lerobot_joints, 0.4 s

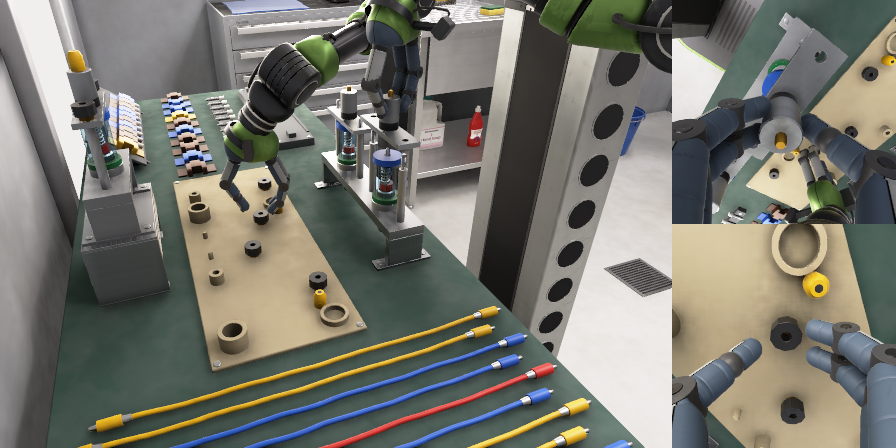R joints -31 0 82 -36 -59 -115, 462 -54 42, 0 0 -100, -94 35 0, 33, tips 0 -26 145, 12 24 146, -12 24 146. L joints -54 -23 134 -41 -102 -109, 275 76 237, 0 0 -100, 87 49 0, 21, tips 0 19 145, 12 -18 146, -12 -19 146. Torso joints 813. Base. Camera 605 718 478, -30 -79 -53, -93 36 -2
{"right_j1.pos": -31.2, "right_j2.pos": -0.3, "right_j3.pos": 81.7, "right_j4.pos": -35.9, "right_j5.pos": -59.5, "right_j6.pos": -115.4, "right_grip.pos": 26, "right_thumb_x.pos": 0.0, "right_thumb_y.pos": -25.6, "right_thumb_z.pos": 144.9, "right_index_x.pos": 11.5, "right_index_y.pos": 24.4, "right_index_z.pos": 146.3, "right_middle_x.pos": -11.5, "right_middle_y.pos": 24.2, "right_middle_z.pos": 146.2, "left_j1.pos": -53.8, "left_j2.pos": -22.6, "left_j3.pos": 134.3, "left_j4.pos": -40.9, "left_j5.pos": -102.1, "left_j6.pos": -109.1, "left_grip.pos": 17, "left_thumb_x.pos": 0.0, "left_thumb_y.pos": 19.5, "left_thumb_z.pos": 144.6, "left_index_x.pos": 11.5, "left_index_y.pos": -18.0, "left_index_z.pos": 146.2, "left_middle_x.pos": -11.5, "left_middle_y.pos": -19.1, "left_middle_z.pos": 145.9, "t1.pos": 813.4, "forward.pos": 0.0, "left.pos": 0.0, "turn_left.pos": 0.0}

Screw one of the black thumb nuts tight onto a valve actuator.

{"right_j1.pos": -31.2, "right_j2.pos": -0.4, "right_j3.pos": 81.7, "right_j4.pos": -35.9, "right_j5.pos": -59.5, "right_j6.pos": -115.4, "right_grip.pos": 26, "right_thumb_x.pos": 0.0, "right_thumb_y.pos": -25.8, "right_thumb_z.pos": 145.0, "right_index_x.pos": 11.5, "right_index_y.pos": 24.8, "right_index_z.pos": 146.3, "right_middle_x.pos": -11.5, "right_middle_y.pos": 24.5, "right_middle_z.pos": 146.2, "left_j1.pos": -53.2, "left_j2.pos": -22.5, "left_j3.pos": 133.8, "left_j4.pos": -40.0, "left_j5.pos": -101.7, "left_j6.pos": -109.7, "left_grip.pos": 5, "left_thumb_x.pos": 0.0, "left_thumb_y.pos": 8.4, "left_thumb_z.pos": 140.9, "left_index_x.pos": 11.5, "left_index_y.pos": -8.9, "left_index_z.pos": 143.0, "left_middle_x.pos": -11.5, "left_middle_y.pos": -9.3, "left_middle_z.pos": 142.3, "t1.pos": 813.5, "forward.pos": -0.1, "left.pos": -0.1, "turn_left.pos": 0.0}
